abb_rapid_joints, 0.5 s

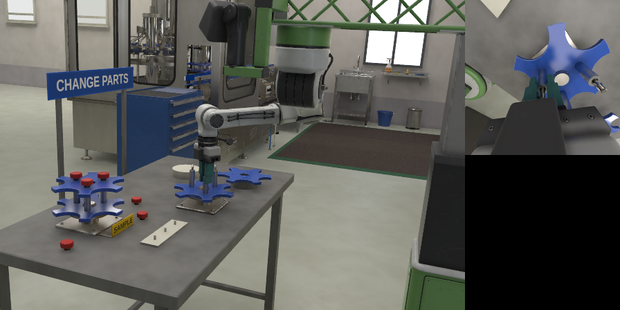R joints 90 74 -107 126 68 -86 -20, 681 -222 116, 0 0 -100, 86 -51 0, 19. Torso joints 539. Base. Camera 60 1253 604, 33 -91 -24, -94 -35 5
MoveAbsJ [89.9,74.4,-107.3,126.2,67.5,-85.8,-20.0], vmax, fine, tool0;
g_MoveTo 19.5;
Set_torso [538.9];
Set_base [0.0,0.0,0.0];

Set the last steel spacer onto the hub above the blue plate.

MoveAbsJ [89.9,74.4,-107.4,126.1,67.5,-85.7,-20.1], vmax, fine, tool0;
g_MoveTo 64.3;
